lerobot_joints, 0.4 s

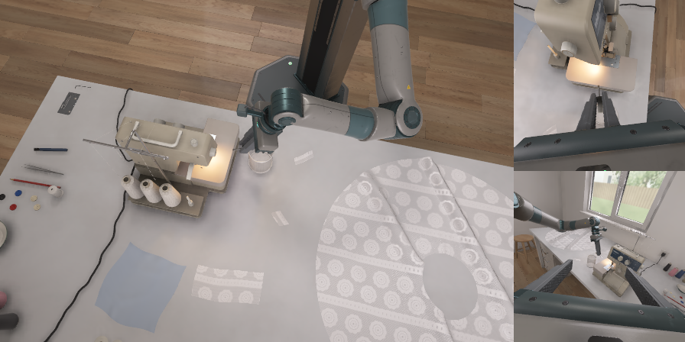R joints 46 40 -19 126 -78 71 -19, 509 -84 411, 12 93 -34, 99 -11 5, 128. L joints 29 57 -18 112 -108 90 5, 580 394 153, 30 -26 -92, -46 -88 11, 14. Torso joints 692. Camera 795 777 1023, -22 -31 -92, -84 53 2
{"right_j1.pos": 45.9, "right_j2.pos": 40.0, "right_j3.pos": -19.0, "right_j4.pos": 125.6, "right_j5.pos": -77.6, "right_j6.pos": 71.2, "right_j7.pos": -19.2, "right_grip.pos": 100, "left_j1.pos": 28.8, "left_j2.pos": 57.2, "left_j3.pos": -17.6, "left_j4.pos": 111.7, "left_j5.pos": -108.2, "left_j6.pos": 90.0, "left_j7.pos": 4.9, "left_grip.pos": 11, "t1.pos": 691.5}

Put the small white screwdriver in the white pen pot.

{"right_j1.pos": 45.9, "right_j2.pos": 40.1, "right_j3.pos": -19.0, "right_j4.pos": 125.7, "right_j5.pos": -77.7, "right_j6.pos": 71.2, "right_j7.pos": -19.2, "right_grip.pos": 100, "left_j1.pos": 35.4, "left_j2.pos": 57.1, "left_j3.pos": -24.3, "left_j4.pos": 114.3, "left_j5.pos": -111.1, "left_j6.pos": 102.0, "left_j7.pos": 27.9, "left_grip.pos": 0, "t1.pos": 691.8}
